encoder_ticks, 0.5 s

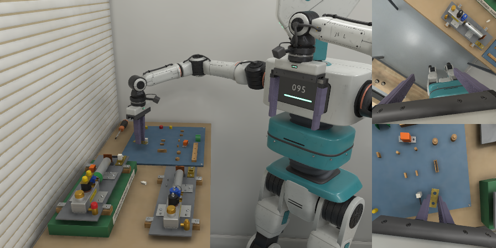R joints 68 88 -77 80 91 -81 -124, 374 -612 44, 1 0 -100, 90 45 1, 23. L joints 127 29 -83 113 130 -98 89, 291 78 324, 0 0 -100, 0 -100 0, 128. Torso joints 397. Base. Camera 1098 562 664, -60 -71 -37, -76 65 0
2826,3046,1175,2957,3080,1125,632,23,3496,2374,1103,3333,3530,927,3065,128,397,0,0,2048

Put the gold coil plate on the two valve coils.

2931,2961,1174,3107,3050,1014,1052,0,3495,2375,1103,3334,3529,928,3065,128,397,0,0,2048
